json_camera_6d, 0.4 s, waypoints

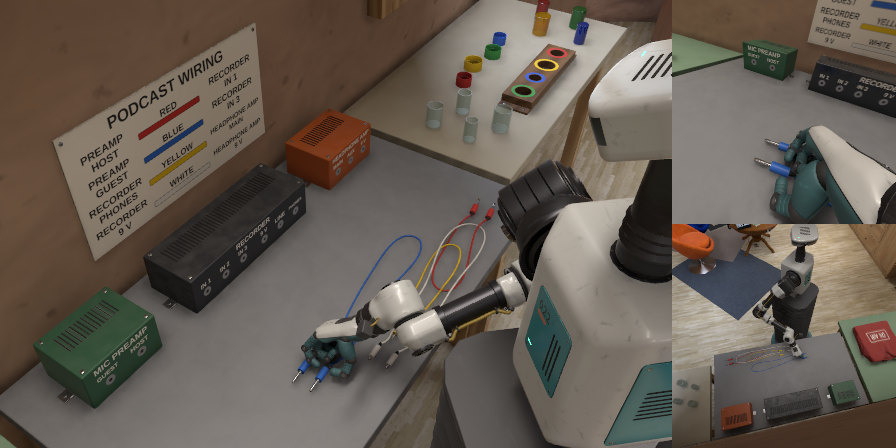R -22 291 1307, -21 92 33, -87 -33 37, 12, tips 17 28 106, 18 66 108, 6 43 74, -10 40 66, -21 39 59. Base. Camera 1106, 0 -74 -67
{"arm": {"position": [-0.022, 0.291, 1.307], "rotation": [-0.447, 0.204, -0.871, -0.868, -0.333, 0.368], "gripper": 0.012, "thumb": [0.017, 0.028, 0.106], "index": [0.018, 0.066, 0.108], "middle": [0.006, 0.043, 0.074], "ring": [-0.010, 0.040, 0.066], "little": [-0.021, 0.039, 0.059]}, "base": [0.000, 0.000, 0.000]}

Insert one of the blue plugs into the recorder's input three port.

{"arm": {"position": [-0.024, 0.295, 1.310], "rotation": [-0.448, 0.204, -0.871, -0.868, -0.333, 0.368], "gripper": 0.013, "thumb": [0.017, 0.028, 0.106], "index": [0.017, 0.066, 0.107], "middle": [0.006, 0.043, 0.074], "ring": [-0.010, 0.040, 0.066], "little": [-0.021, 0.039, 0.059]}, "base": [0.000, 0.000, 0.000]}
